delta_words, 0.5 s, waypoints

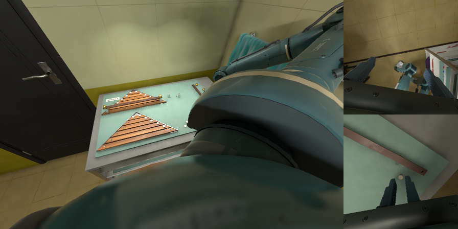R 213 457 442, 0 100 0, 86 0 -50, 21. L -486 266 -246, -1 100 0, 13 0 99, 110. Base. Head -51 48. Camera 503, 0 75 67, 100 0 0

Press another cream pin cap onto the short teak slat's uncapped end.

R down 23 B500500500
